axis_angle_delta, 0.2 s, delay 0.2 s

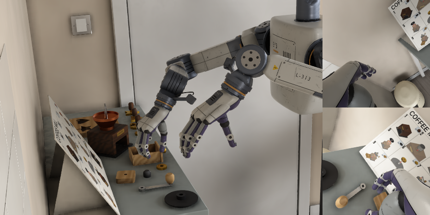R 556 -10 109, 0 -1 -100, 91 41 0, 42, tips 15 18 124, 23 75 125, 6 76 125, -10 40 66, -22 39 60. L 501 382 271, 0 0 -100, -100 0 0, 96, tips 15 12 123, 21 -106 124, 4 -106 125, -13 -107 122, -28 -104 102. Camera 842 1465 747, -20 -93 -31, -97 23 -6

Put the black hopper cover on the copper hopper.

right position: -2.9 9.2 -2.6; rotation: 0.89 0.39 0.25 0.2; gripper: 4.3; thumb: 0.0 -0.1 0.0; index: 0.0 0.0 0.0; middle: 0.0 0.0 0.0; ring: 0.0 0.0 0.0; little: 0.0 0.0 0.0
left position: 0.0 0.0 0.0; rotation: -0.85 -0.52 -0.09 0.1
